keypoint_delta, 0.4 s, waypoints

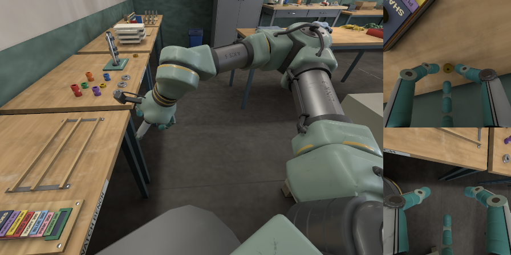R -133 326 376, -46 84 30, 35 -14 93, 72, tips 0 -44 146, 38 22 147, -38 22 146. L -786 416 -215, 0 100 0, 28 0 -96, 35, tips 0 25 146, 22 -13 146, -22 -13 146. Base. Camera 466, 0 67 75, 100 0 0

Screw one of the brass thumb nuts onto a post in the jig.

R500500500498501496501500505t500499500i501500500m500500500 L491535502495500516504500483t500488500i490505500m510506500 B500500500
